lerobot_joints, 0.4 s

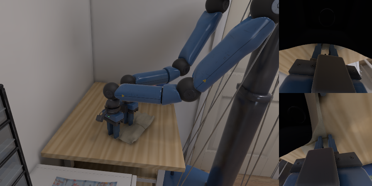R joints -28 22 66 3 -90 -29, 499 20 13, -4 3 -100, 83 -55 -5, 21. L joints -11 26 61 -1 -90 -119, 564 123 13, -4 3 -100, -76 65 5, 28. Torso joints 788. Base. Camera 480 828 583, -3 -90 -44, -100 0 6
{"right_j1.pos": -28.0, "right_j2.pos": 22.2, "right_j3.pos": 66.5, "right_j4.pos": 2.8, "right_j5.pos": -90.2, "right_j6.pos": -28.6, "right_grip.pos": 22, "left_j1.pos": -11.3, "left_j2.pos": 25.6, "left_j3.pos": 61.1, "left_j4.pos": -1.2, "left_j5.pos": -89.5, "left_j6.pos": -119.0, "left_grip.pos": 30, "t1.pos": 787.8, "forward.pos": 0.0, "left.pos": 0.0, "turn_left.pos": 0.0}

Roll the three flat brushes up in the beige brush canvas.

{"right_j1.pos": -28.1, "right_j2.pos": 22.0, "right_j3.pos": 66.1, "right_j4.pos": 2.6, "right_j5.pos": -89.5, "right_j6.pos": -28.4, "right_grip.pos": 18, "left_j1.pos": -11.3, "left_j2.pos": 25.5, "left_j3.pos": 60.8, "left_j4.pos": -1.3, "left_j5.pos": -89.4, "left_j6.pos": -119.0, "left_grip.pos": 22, "t1.pos": 787.2, "forward.pos": -0.1, "left.pos": 0.0, "turn_left.pos": 0.0}
